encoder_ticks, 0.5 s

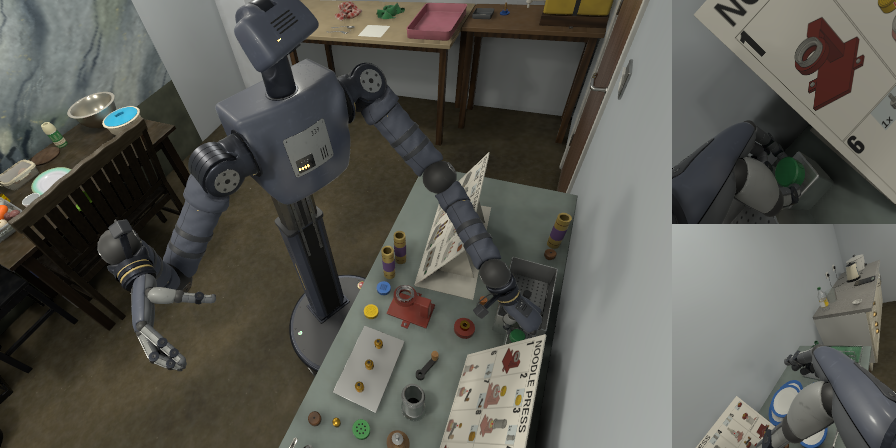R joints -4 41 62 136 68 -87 74, 400 -437 1384, 70 57 -44, 63 -77 1, 96, tips 15 -12 123, 21 106 124, 4 106 125, -13 107 122, -28 104 102. L joints 41 14 -46 50 12 -48 46, 681 199 896, 0 0 -100, -98 -19 0, 19, tips 16 -23 124, 15 -70 126, 7 -44 68, -10 -40 60, -21 -39 55. Torso joints 908. Base. Camera 850 -358 1963, -59 31 -74, 60 78 -15
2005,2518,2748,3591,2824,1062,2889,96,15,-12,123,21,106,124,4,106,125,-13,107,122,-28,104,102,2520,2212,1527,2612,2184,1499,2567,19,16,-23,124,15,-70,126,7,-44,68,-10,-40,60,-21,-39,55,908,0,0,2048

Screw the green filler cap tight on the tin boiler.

2005,2518,2749,3591,2824,1062,2890,96,15,-12,123,21,106,124,4,106,125,-13,107,122,-28,104,102,2559,2267,1477,2555,2610,1631,1987,5,16,-25,124,15,-68,125,7,-44,67,-10,-40,59,-21,-39,54,908,0,0,2048
